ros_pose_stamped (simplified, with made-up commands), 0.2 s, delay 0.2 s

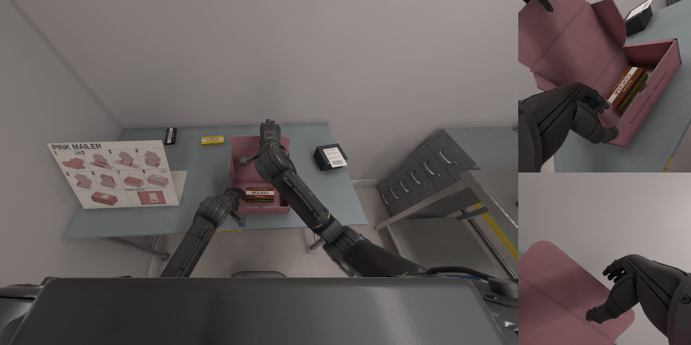R 564 -20 299, 57 0 -82, 82 0 57, 65, tips 12 1 104, 18 78 105, 3 78 105, -10 79 102, -23 79 90. L 402 78 107, 7 -2 -100, -94 33 -7, 34, tips 13 -16 104, 18 -62 105, 3 -63 105, -11 -63 102, -23 -64 92. Base. Head 0 56. Camera 124 0 736, 56 0 -83, 0 -100 0
right_pose: {position: {x: 0.5641, y: -0.0204, z: 0.2993}, orientation: {x: 0.674, y: 0.675, z: 0.212, w: 0.213}}
right_gripper: {position: 0.0648}
right_thumb: {thumb_x: 0.0120, thumb_y: 0.0005, thumb_z: 0.1044}
right_index: {index_x: 0.0178, index_y: 0.0780, index_z: 0.1053}
right_middle: {middle_x: 0.0034, middle_y: 0.0778, middle_z: 0.1055}
right_ring: {ring_x: -0.0103, ring_y: 0.0786, ring_z: 0.1022}
right_little: {little_x: -0.0227, little_y: 0.0787, little_z: 0.0898}
left_pose: {position: {x: 0.4020, y: 0.0779, z: 0.1071}, orientation: {x: -0.580, y: 0.814, z: -0.028, w: 0.022}}
left_gripper: {position: 0.0340}
left_thumb: {thumb_x: 0.0128, thumb_y: -0.0159, thumb_z: 0.1040}
left_index: {index_x: 0.0176, index_y: -0.0622, index_z: 0.1050}
left_middle: {middle_x: 0.0034, middle_y: -0.0627, middle_z: 0.1049}
left_ring: {ring_x: -0.0105, ring_y: -0.0633, ring_z: 0.1022}
left_little: {little_x: -0.0227, little_y: -0.0643, little_z: 0.0919}
base: {forward: 0.0000, left: 0.0000, turn_left: 0.000}
head: {pan: -0.001, tilt: 0.976}

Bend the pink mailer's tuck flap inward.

right_pose: {position: {x: 0.5640, y: -0.0208, z: 0.2950}, orientation: {x: 0.674, y: 0.675, z: 0.212, w: 0.212}}
right_gripper: {position: 0.0646}
right_thumb: {thumb_x: 0.0120, thumb_y: 0.0006, thumb_z: 0.1044}
right_index: {index_x: 0.0178, index_y: 0.0778, index_z: 0.1054}
right_middle: {middle_x: 0.0034, middle_y: 0.0776, middle_z: 0.1054}
right_little: {little_x: -0.0227, little_y: 0.0789, little_z: 0.0897}
left_pose: {position: {x: 0.4019, y: 0.0783, z: 0.1073}, orientation: {x: -0.580, y: 0.814, z: -0.029, w: 0.022}}
left_gripper: {position: 0.0344}
left_thumb: {thumb_x: 0.0130, thumb_y: -0.0156, thumb_z: 0.1040}
left_index: {index_x: 0.0184, index_y: -0.0624, index_z: 0.1052}
left_middle: {middle_x: 0.0032, middle_y: -0.0634, middle_z: 0.1051}
left_ring: {ring_x: -0.0105, ring_y: -0.0635, ring_z: 0.1022}
base: {forward: 0.0001, left: 0.0001, turn_left: 0.000}
